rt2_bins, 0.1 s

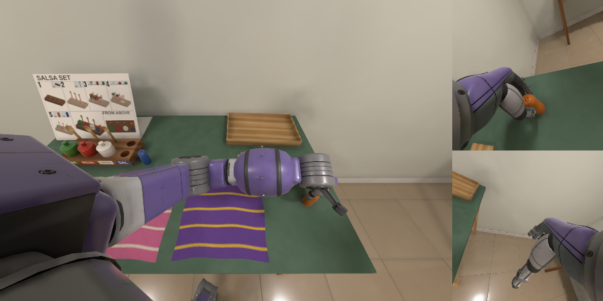R 458 -440 313, 0 0 -100, 100 0 0, 96, tips 15 -12 123, 21 106 124, 4 106 125, -13 107 122. L 477 -115 61, 0 0 -100, -85 53 0, 27, tips 15 -25 124, 24 -67 125, 6 -67 125, -10 -40 62. Base. Head 28 48. Camera 138 37 535, 59 31 -74, 47 -88 0

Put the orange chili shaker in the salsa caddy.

0 128 128 128 128 128 128 0 128 128 128 128 128 128 128 128 128 128 128 128 128 128 128 128 128 128 223 128 128 128 128 128 128 128 128 128 128 128 128 128 128 128 128 128
